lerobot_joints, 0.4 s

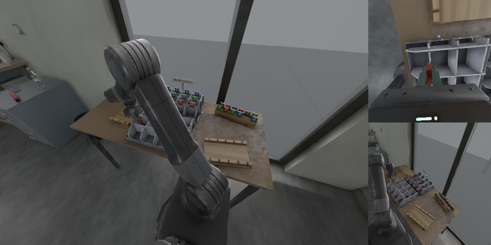R joints -67 45 74 0 61 -23, 337 495 130, 0 1 -100, 100 1 0, 11. Torso joints 448. Base. Head 19 46. Camera -93 29 690, 66 23 -72, 33 -95 0
{"j1.pos": -67.3, "j2.pos": 44.7, "j3.pos": 73.6, "j4.pos": 0.2, "j5.pos": 61.3, "j6.pos": -23.4, "grip.pos": 10, "t1.pos": 447.9, "forward.pos": 0.0, "left.pos": 0.0, "turn_left.pos": 0.0, "pan.pos": 19.0, "tilt.pos": 46.0}

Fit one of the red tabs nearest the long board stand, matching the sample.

{"j1.pos": -67.0, "j2.pos": 46.0, "j3.pos": 73.9, "j4.pos": 0.2, "j5.pos": 59.7, "j6.pos": -23.6, "grip.pos": 0, "t1.pos": 447.9, "forward.pos": 0.0, "left.pos": 0.0, "turn_left.pos": 0.0, "pan.pos": 19.0, "tilt.pos": 46.0}
